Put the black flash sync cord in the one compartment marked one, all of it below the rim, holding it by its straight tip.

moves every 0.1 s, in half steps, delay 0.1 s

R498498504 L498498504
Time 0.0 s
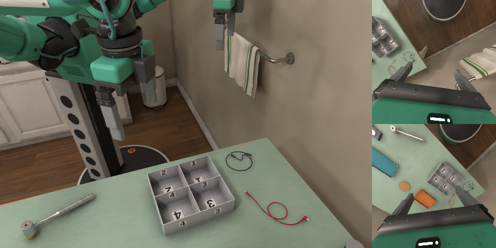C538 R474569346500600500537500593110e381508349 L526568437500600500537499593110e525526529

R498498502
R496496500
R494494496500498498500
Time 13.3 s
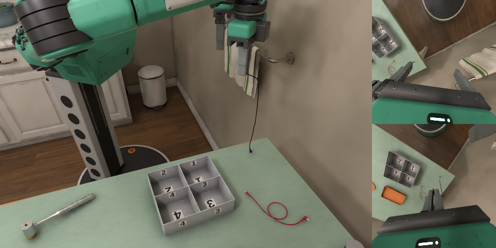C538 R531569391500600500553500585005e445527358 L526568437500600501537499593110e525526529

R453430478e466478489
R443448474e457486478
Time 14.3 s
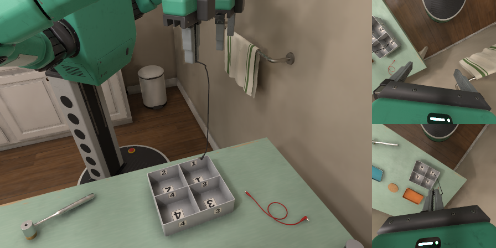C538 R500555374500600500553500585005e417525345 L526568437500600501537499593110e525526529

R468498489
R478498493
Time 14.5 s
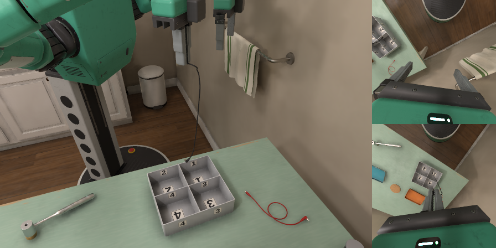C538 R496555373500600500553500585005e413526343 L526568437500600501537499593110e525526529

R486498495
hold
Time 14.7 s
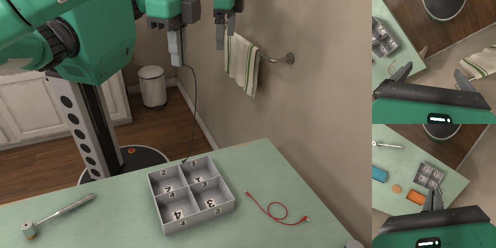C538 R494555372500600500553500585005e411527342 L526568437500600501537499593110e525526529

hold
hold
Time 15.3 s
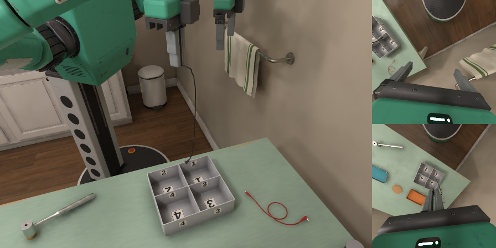C538 R493555371499600500553500585005e410527342 L526568437500600501537499593110e525526529

hold
hold
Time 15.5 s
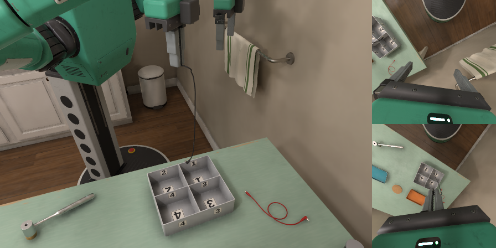C538 R493555371499600500553500585005e410527342 L526568437500600501537499593110e525526529

hold
hold
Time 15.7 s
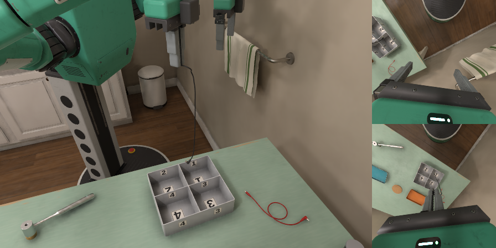C538 R493555372499600500553500585005e410527342 L526568437500600501537499593110e525526529

hold
hold
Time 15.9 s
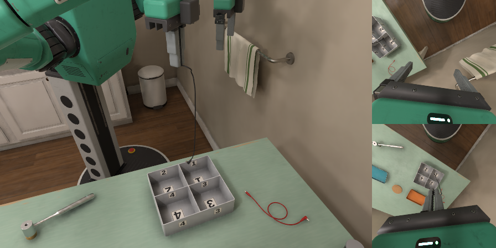C538 R493555372499600500553500585005e410527342 L526568437500600501537499593110e525526529

hold
hold
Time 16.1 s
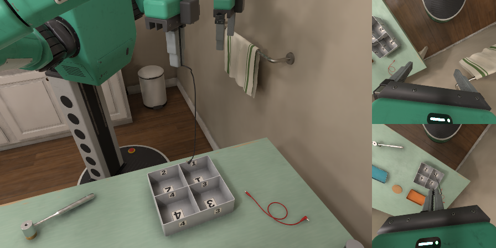C538 R493555372499600500553500585005e410527342 L526568437500600501537499593110e525526529

hold
hold
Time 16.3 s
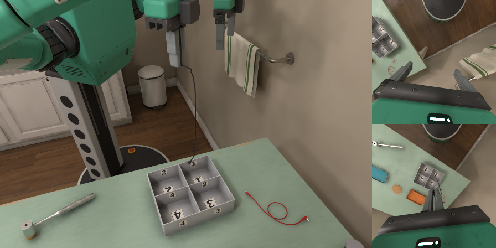C538 R493555372499600500553500585005e410527342 L526568437500600501537499593110e525526529

hold
hold
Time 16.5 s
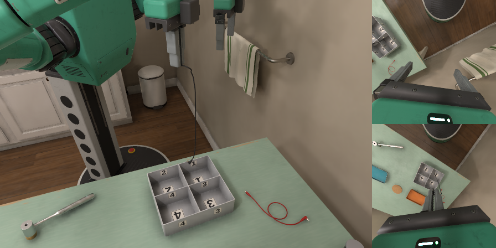C538 R493555372499600500553500585005e410527342 L526568437500600501537499593110e525526529

R498500500500498498500
R497512484500488498500
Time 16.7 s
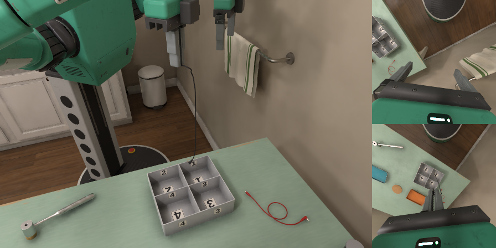C538 R494555371500600500553500585005e410527342 L526568437500600501537499593110e525526529

R495526464500476498500
R494538456500468500500
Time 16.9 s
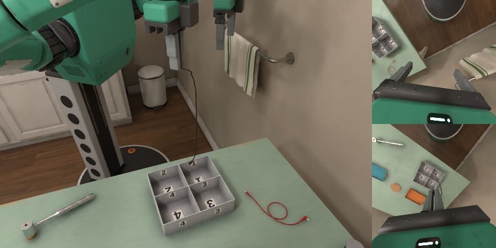C538 R493557369500600500548500588005e409528341 L526568437500600501537499593110e525526529

R490542458498464500500
R485544465498464500500
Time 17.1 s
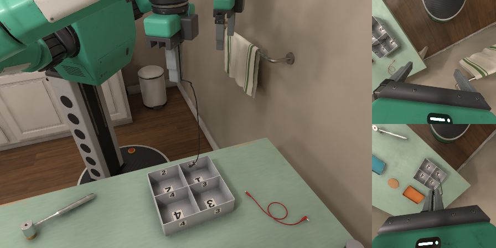C538 R493561364500600501537499593005e407531339 L526568437500600501537499593110e525526529

R479546473498462500500
R473554481500460500500e468528487
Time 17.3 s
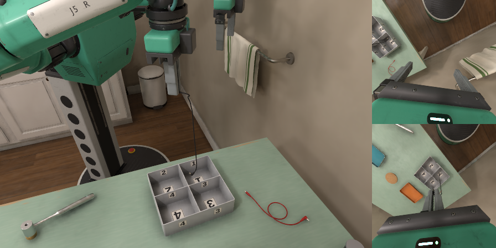C538 R491566360500600500524500597005e405535338 L526568437500600501537499593110e525526529

R466560487500458500500
R462564495500458500500
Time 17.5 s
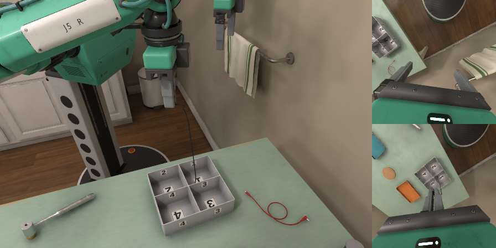C538 R488572358501600500509500600005e401538336 L526568437500600501537499593110e525526529

R460568500500456500500
R464568503500454500500
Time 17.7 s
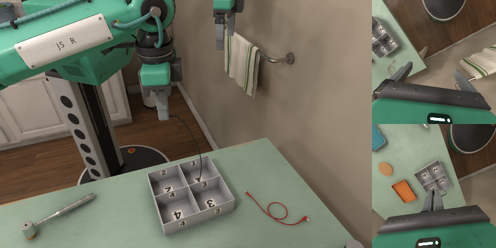C538 R484580357501600500494500600005e397542335 L526568437500600501537499593110e525526529

R468566503500454500500
R476562503500454500500
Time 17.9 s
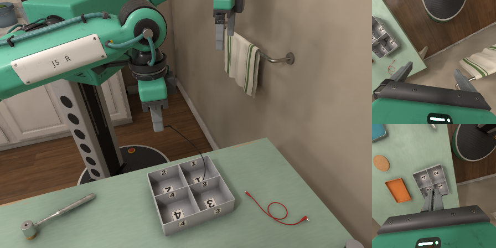C538 R481587357501600500477500597005e392546334 L526568437500600501537499593110e525526529

R482558501500452500500
R490554500500450500500e490516498
